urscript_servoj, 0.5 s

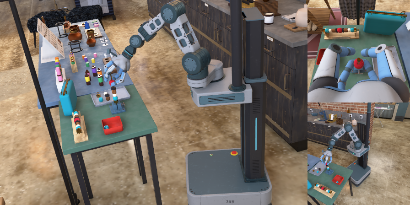R joints -62 96 17 116 -34 12 103, 618 50 193, 68 20 -71, -28 -82 -50, 41, tips 0 -26 155, 22 0 153, 0 33 157, -33 0 157. Torso joints 567. Base. Camera 173 1872 1013, 10 -87 -47, -99 -5 -12
servoj([-1.0869, 1.6674, 0.2984, 2.0266, -0.5860, 0.2027, 1.7936])
rq_move(190)
set_thumb([0.000, -0.026, 0.155])
set_index([0.022, 0.000, 0.153])
set_middle([0.000, 0.033, 0.157])
set_ring([-0.033, 0.000, 0.157])
set_torso([0.567])
set_base([0.000, 0.000, 0.0000])

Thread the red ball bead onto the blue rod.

servoj([-1.0963, 1.6740, 0.3290, 2.0376, -0.5777, 0.1651, 1.7714])
rq_move(214)
set_index([0.021, 0.000, 0.154])
set_middle([0.000, 0.023, 0.153])
set_ring([-0.022, 0.000, 0.154])
set_base([0.000, 0.000, -0.0001])
